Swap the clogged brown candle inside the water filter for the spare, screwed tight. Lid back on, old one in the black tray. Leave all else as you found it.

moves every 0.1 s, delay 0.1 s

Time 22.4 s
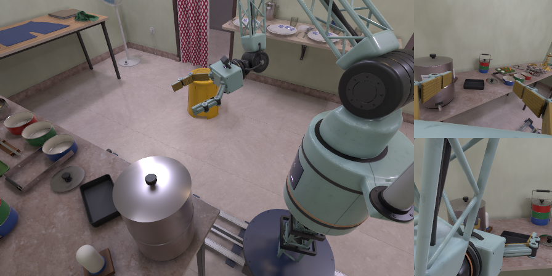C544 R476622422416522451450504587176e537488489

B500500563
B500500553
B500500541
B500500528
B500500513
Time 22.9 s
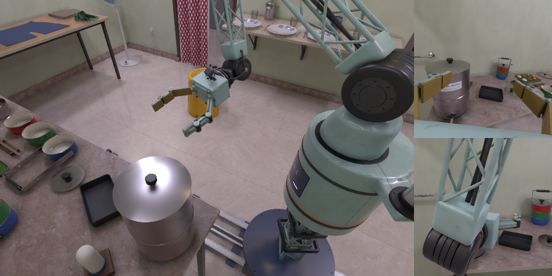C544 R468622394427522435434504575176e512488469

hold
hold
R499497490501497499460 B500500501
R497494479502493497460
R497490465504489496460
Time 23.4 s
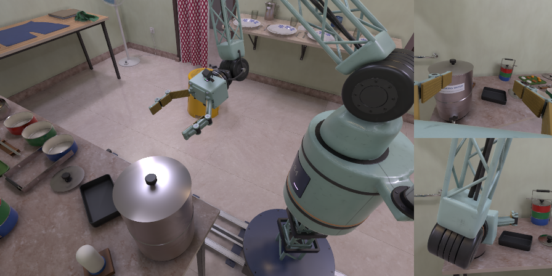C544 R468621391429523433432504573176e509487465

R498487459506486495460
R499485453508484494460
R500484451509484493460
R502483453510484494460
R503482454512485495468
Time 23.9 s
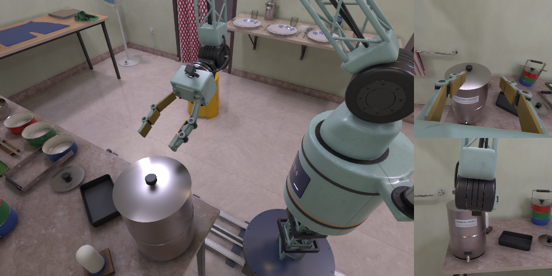C544 R467614365454539420415505552100e505465436

R504481455513486496500
R504481457514487497500
R502483467512490498500
R501486477509493499500
R501493490
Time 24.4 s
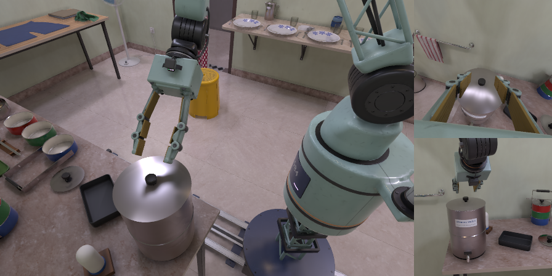C544 R468604344475560424405501531075e516441401

R500498497
hold
hold
hold
R500500501500500500500
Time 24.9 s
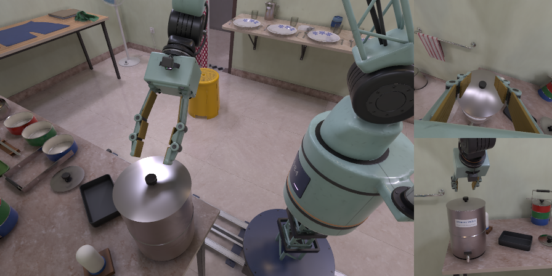C544 R468603342476561424405500530075e519438396

hold
hold
hold
R498511497
R496522494500500500473
R493529489500501500500
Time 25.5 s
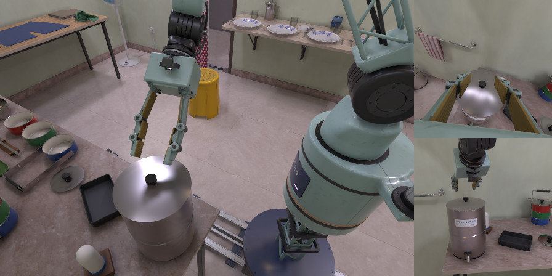C544 R468603343476561424405500530075e517439396

R494527487
R496522487
R496517489
R498508494
hold
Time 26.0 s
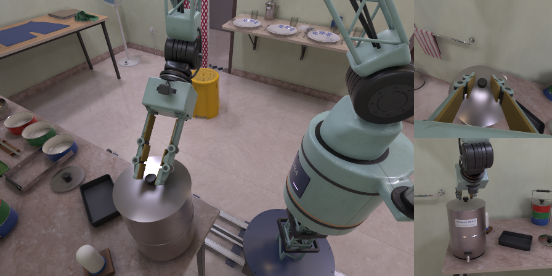C544 R465618336476561424405500530048e503450395

R501499501500501500500
R501500500500501500460
R500501500500500500460
R500500500500500500460
R499500500500500500461
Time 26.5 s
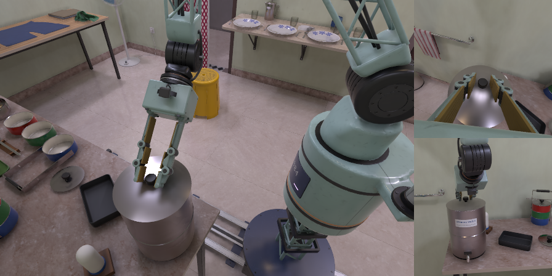C544 R465618335475561425405500531039e502450395

hold
hold
R500498500
R500490500
R501482500
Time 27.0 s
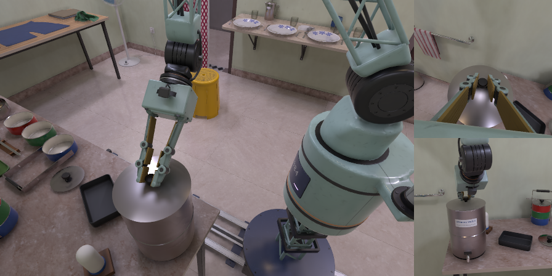C544 R465618335475561425405500531028e503450395

R501477500
R500477500
R500485500
hold
hold
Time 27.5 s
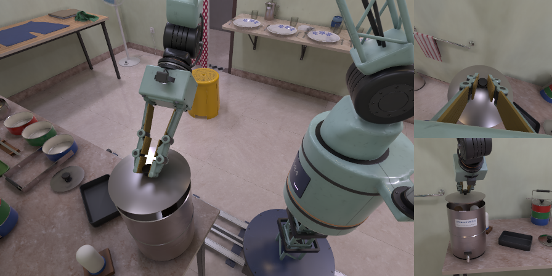C544 R465608336476562425405500531028e513441392

hold
R489499498500501500500
R475500496500503500500
R461500493501504500500
R452500492500505501500
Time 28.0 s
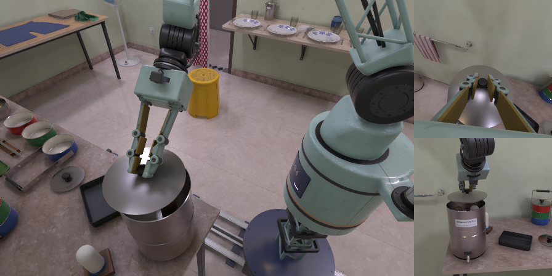C544 R460608335475561425405501533028e511442391

R447499491500506501500
R445499491500507501500
R446499491500507502500
R446499491500508503500
R446501491500508502500
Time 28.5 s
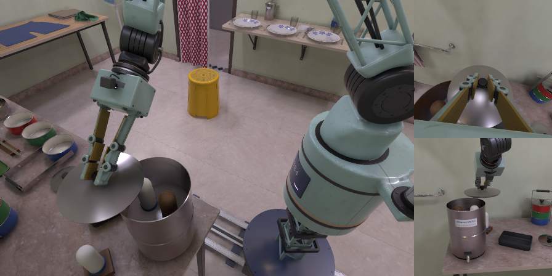C544 R436609330471562427408502539028e503447384

R448504491500508502500
R450513492500507502500
R454523492500507502500
R459534493500507502500
R466540495500508502500
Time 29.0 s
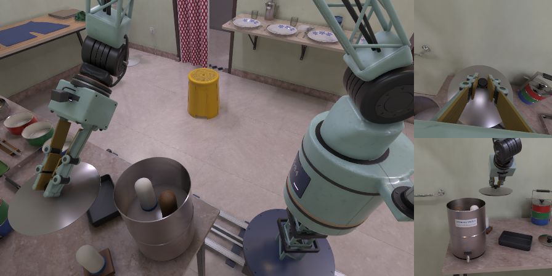C544 R406614325463562431413501549028e492457378

R471544496500508502500
R472547496500507501500
R473547497501507501500
R473547497501507501500
R473546496501507501500
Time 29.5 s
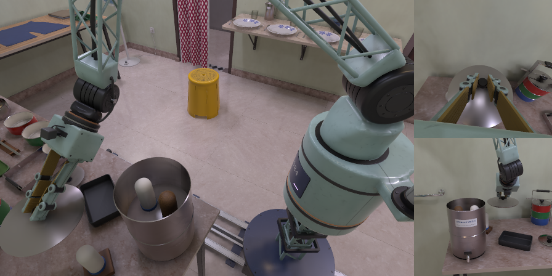C544 R389638322455561435418501557028e474478374

R473547496501507501500
R475548497501507501500
R478549497501507501500
R483550498501507501500
R488549499501506501500
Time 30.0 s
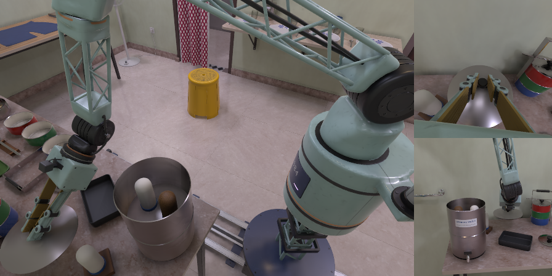C544 R375663320449561440424501565028e460501370

R493543500
R498537500
R500528501
R500519501500502500532
R501510501500501500500
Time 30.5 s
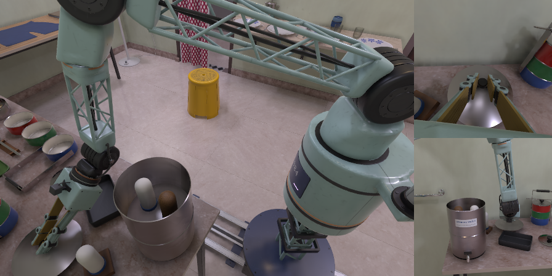C544 R372685319445561442427500569028e452521368

hold
hold
hold
hold
hold
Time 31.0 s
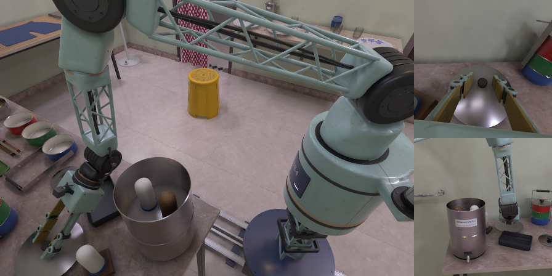C544 R372688320445561443428500569060e452523368

hold
R503489503500500500506
R508476506501499500500
R515462508502496499500
R521456508502491497500
R526453508503487497500
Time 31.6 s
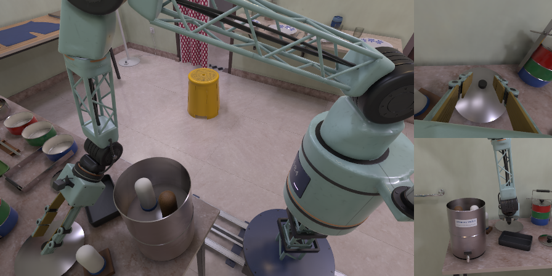C544 R374681321445561443427499569066e455513369

R529453507505485497500
R531454504506484497500
R532454504507484497500
R532454504509483497500
R532455503511482498500
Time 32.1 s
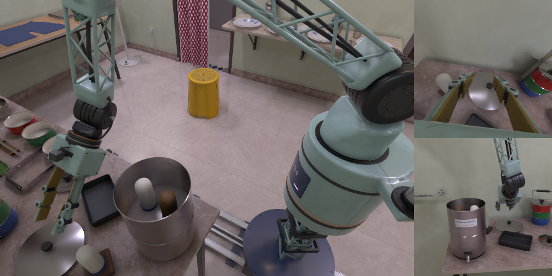C544 R390653325462569438413495549066e469486374

R533455503512482499500
R533455504513483499500
R532455504514483500500
R533456504515482501500
R536458504516482502500
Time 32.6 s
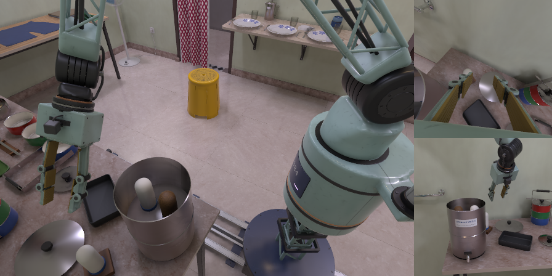C544 R408629327478582447403487519066e489460370

R540462503517482501500
R547472503517483500500
R551482503517483499500
R554494502517482498500
R555502501517482497500
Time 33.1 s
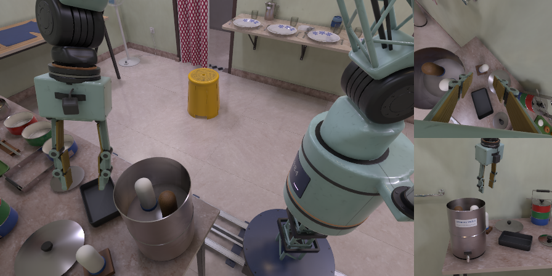C544 R431612329487593467403481484066e513439361

R555508500516481496500
R556510500515481496500
R555512501514481496500
R553512501513482496500
R544509500510486497500
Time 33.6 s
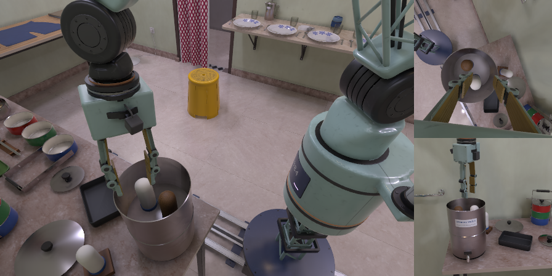C544 R457614330495599488412490453066e525432350

R533507500506492497500
R518504500
R505502500501499498500
hold
hold
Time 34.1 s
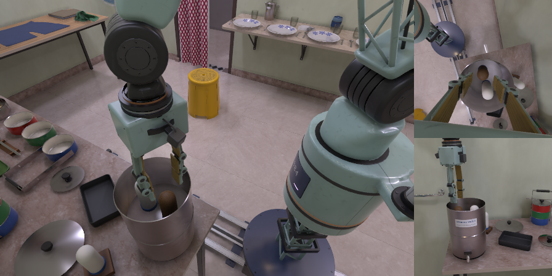C544 R474618330499600500422499438066e530430345

hold
hold
hold
R500508500500500500493
R500517500
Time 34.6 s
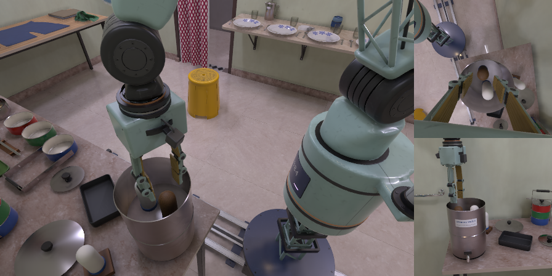C544 R474618330500600500422500438066e529430345

R500526500
R500529500
R500527500
R500524499
R500521500
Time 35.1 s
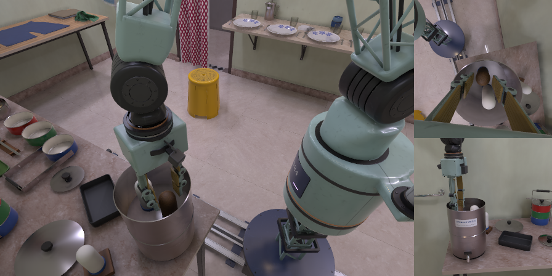C544 R474632330500600500422500438059e518437342

R500518500
R500510500
hold
hold
R499500500500500500460
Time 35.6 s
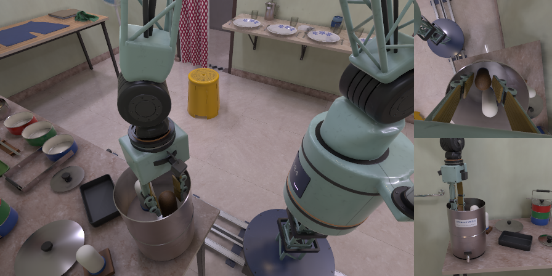C544 R474638330500600500422500438059e512442340

R500500500500500500460
R500500500500500500460
R500500500500500500460
R500500500500500500490
R500500500500500500490
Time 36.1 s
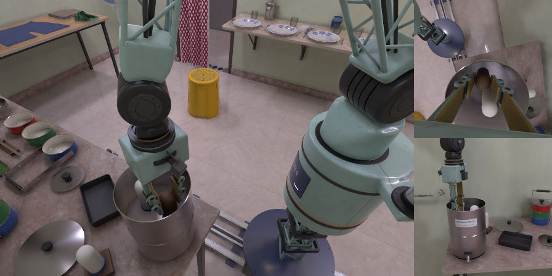C544 R474638330500600500422500438047e512442340

R500500500500500500490
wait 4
R500500500500482500500
R500500500500465500500
R500500500500458500500
R500500500500458500500
R500500500500458500500
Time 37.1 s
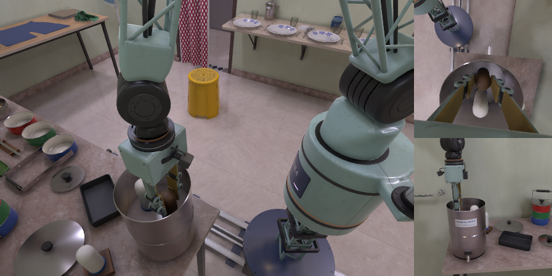C544 R474638330500600500446500416047e512442340

R500500500500458500500
R500500500500457500500
R499500500500457500500
R499500500500458500500
R499500499500459501500
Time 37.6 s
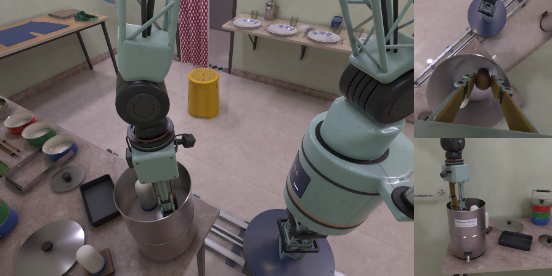C544 R474638330501600500529500404047e512442340

R499500499499459501500
R499500500500458501500
R499500500500458500500
R499500500500458500500
R498500500500458500500
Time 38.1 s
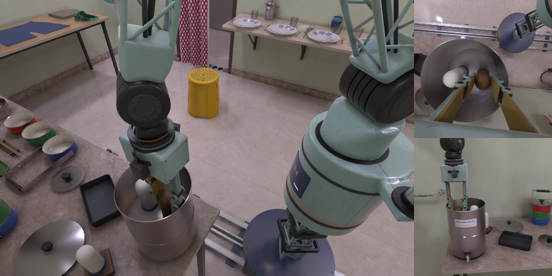C544 R475638330501600500587500451047e512442340

R498500500500458500500
R498500500500458500500
R498500500499458500500
R498500500500458500500
R498500500500457500500
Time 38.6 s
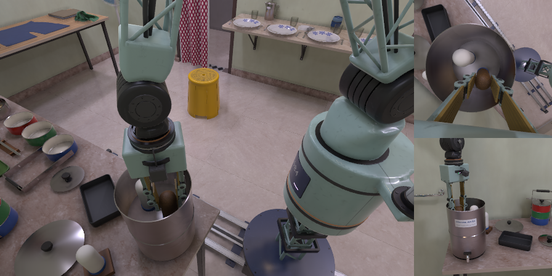C544 R475638330500600500596500527047e512442340

R498500500500458500500
R498500500500459500500
R498500500500458500500
R498500500500458500500
R498500500500459501500
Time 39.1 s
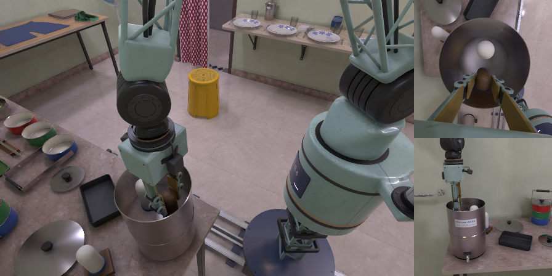C544 R474638330501600500549500587047e512442340

R498500500500461501500
R498500500500475501500
R498500500500491501500
R498500500500498501500
hold
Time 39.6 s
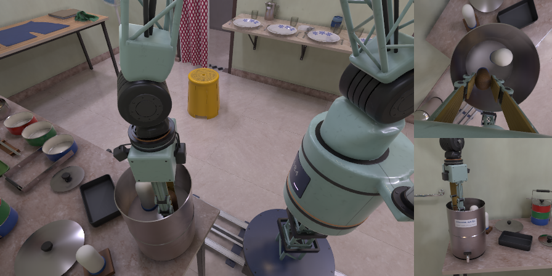C544 R475638330500600500499500600047e512442340

hold
R498500499500500501510
R498500499500500500507
hold
hold
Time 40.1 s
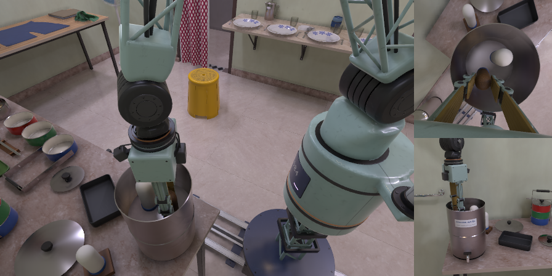C544 R475638330500600501498499600048e512442340

R500500500500502501500
R500500500500515501500
R500500500500531500500
R500500500500539500500
R500500500500541500500
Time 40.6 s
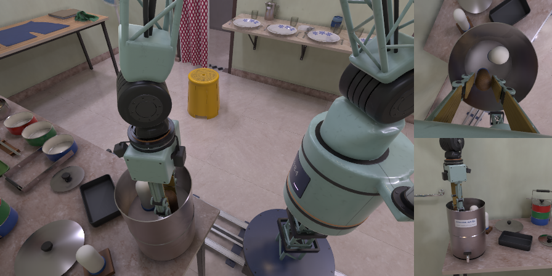C544 R474638329500600501521500598054e512442340

R500500500500541500500
R500500500500540500500
R500500500500540500500
R500500500500541500500
R500500500500540500500
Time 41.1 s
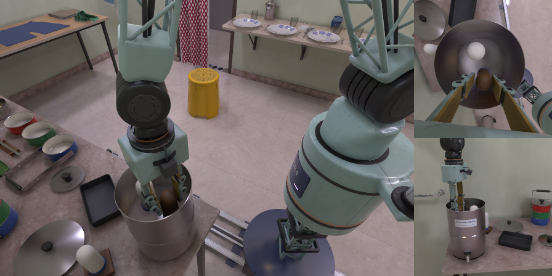C544 R474638329500600500583500556054e512442340

R500500500500540500500
R500500500500541500500
R500500500500541500500
R500500500500540500500
R500500500500540500500
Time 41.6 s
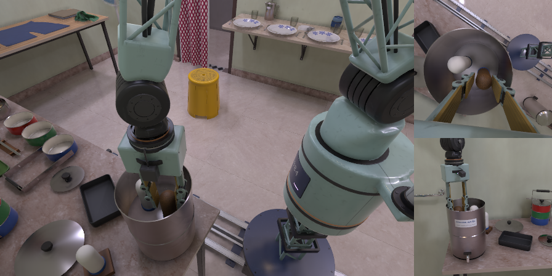C544 R474638329500600500598500483054e512442340

R500500500500540500500
R500500500500540500500
R500500500500540500500
R500500500500541500500
R500500500500541500500
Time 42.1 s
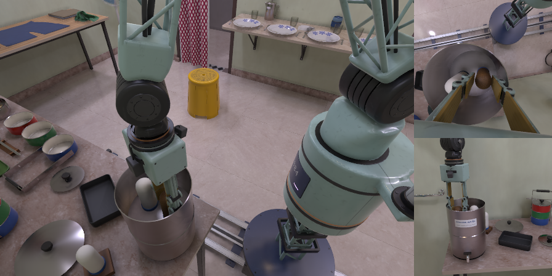C544 R474638329500600500559500420054e512442340

R500500500500540500500
R500500500500540500500
R500500500500540500500
R500500500500540500500
R500500500500541500500
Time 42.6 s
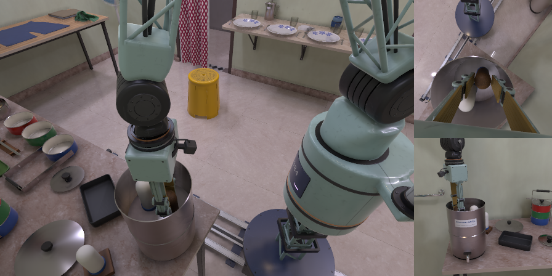C544 R474638329500600500494500400054e512442340

R500500500500541500500
R500500500500540500500
R500500500500540500500
R500500500500540500500
R500500500500540500500
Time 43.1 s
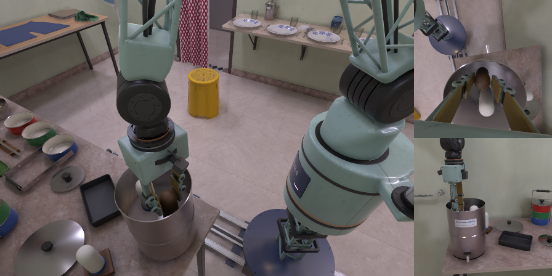C544 R474638330500600500422500438054e512442340

R500500500500541500500
R500500500500540500500
R500500500500537500500
R500500500500533500500
R500500500500524500500
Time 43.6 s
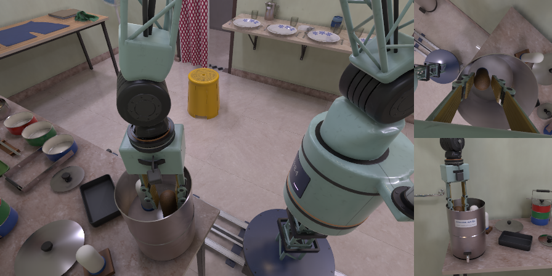C544 R474638330500600500400500507054e512442340

R500500500500513500500
R500500500500505500500
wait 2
R500500500500500500460
R500500500500500500460
R500500500500500500460
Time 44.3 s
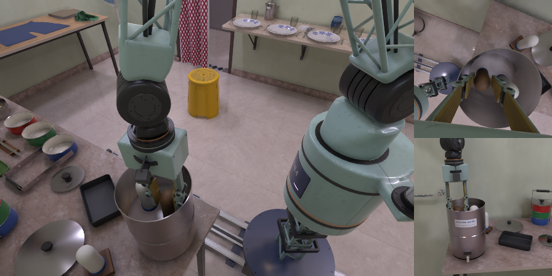C544 R474638330500600500405500531054e512442340

hold
R498500500500500501490
R498500500500500501490
R498500500500495501490
R498500500500480501500
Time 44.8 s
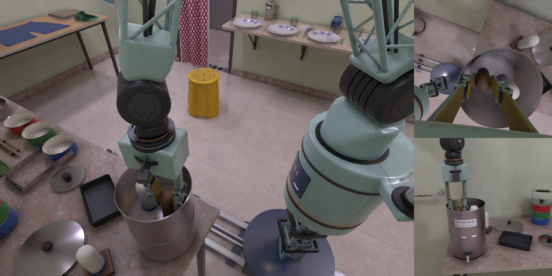C544 R475638329500600500405501532047e512442340

R498500501500466501500
R498500501500461501500
R498500500500460501500
R497500500500459501500
R497500500500458501500
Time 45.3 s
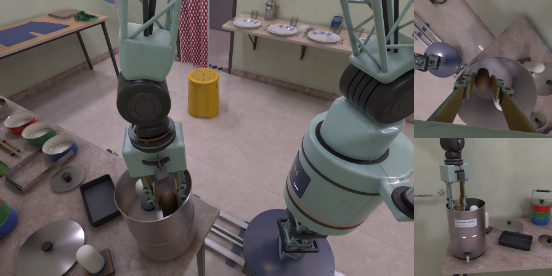C544 R475638329501600500403500476046e512442340

R497500500500458501500
R497500500500459501500
R497500500500459501500
R497500500500458501500
R496500500500457501500
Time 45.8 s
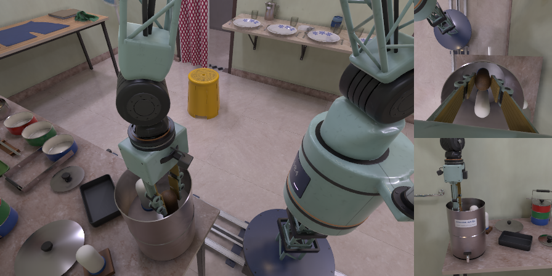C544 R475638330501600500447500415046e512442340

R496500500500458501500
R496500500499458501500
R496500499499458501500
R496500499499458501500
R497500499499458501500
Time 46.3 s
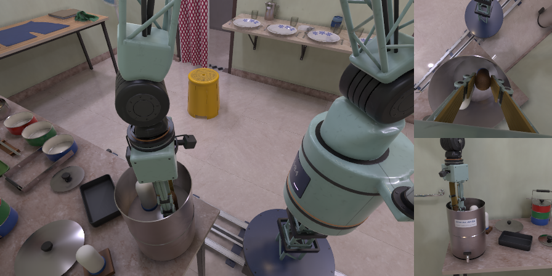C544 R475638330502600501522500402046e512442340

R497501500499458501500
R497501500499458501500
R497501500499458501500
R497500500499458501500
R497500500500458501500
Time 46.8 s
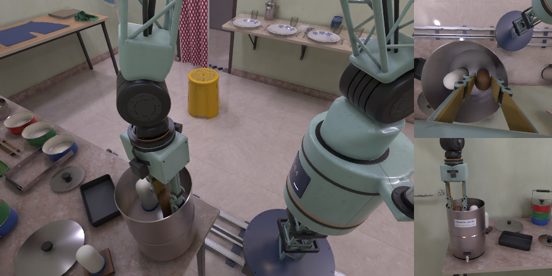C544 R475638330501600500584499446046e512442340

R497500500500458501500
R497501500500458501500
R497501500500458501500
R497501500500458501500
R498501500500458501500
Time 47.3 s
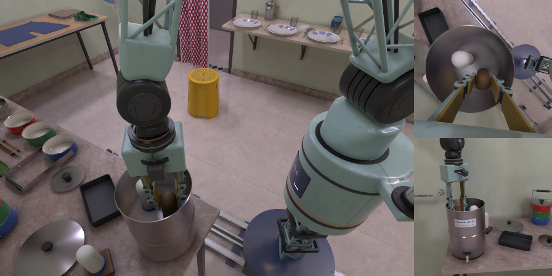C544 R475638330501600500598499521046e512442340

R498501500500458500500
R498501500500458500500
R498501500500458500500
R498501500500458501500
R498501500500459501500
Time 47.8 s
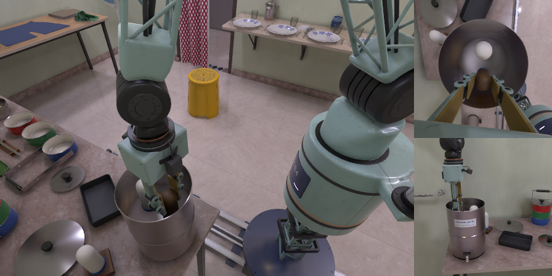C544 R475637329500600500555499583046e512442340

R498501500500459500500
R498501501500467500500
R498501501500483501500
hold
R498501500
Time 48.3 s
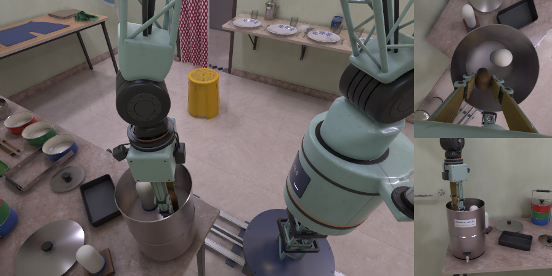C544 R475637329500600501498499600046e512442340

hold
R498501500500500500510
R497501500500500501507
hold
hold
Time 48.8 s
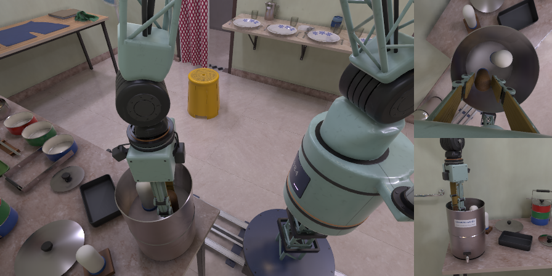C544 R474638330500600500498500600057e512442340

R501499500500507500500
R500500500500523500500
R500500500500536500500
R500500500500541500500
R500500500500541500500
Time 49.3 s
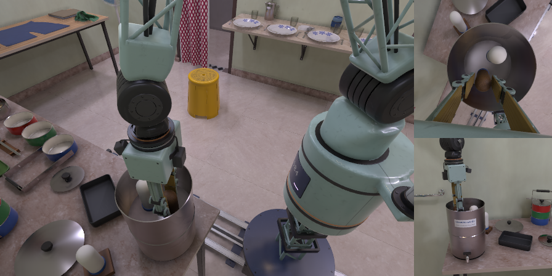C544 R474638329500600500528500596054e512442340

R500500500500541500500
R500500500500540500500
R500500500500540500500
R500500500500541500500
R500500500500541500500
